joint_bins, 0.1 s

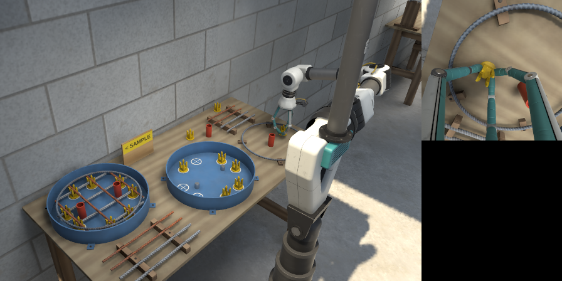R joints 65 89 -79 91 -91 74 94, 410 -546 31, 0 0 -100, 3 100 0, 18, tips 0 -28 201, 7 5 199, -8 4 199. Torso joints 368. Base. Camera -311 902 1073, 51 -64 -57, -76 -65 4

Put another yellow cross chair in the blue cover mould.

132 126 133 133 127 137 135 4 128 128 128 128 128 128 128 128 128 128 128 128 128
